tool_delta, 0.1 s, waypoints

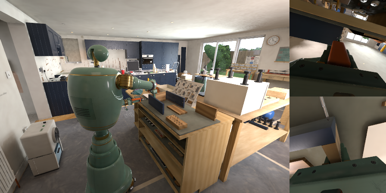R 117 509 1424, 16 99 7, -40 0 92, 18. L -96 502 1329, 91 0 41, -41 3 91, 42. Base. Camera 1431, 0 32 95, 100 1 0

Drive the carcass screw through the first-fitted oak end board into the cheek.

R506502497499500497482 L498500510499501502490 B500500500
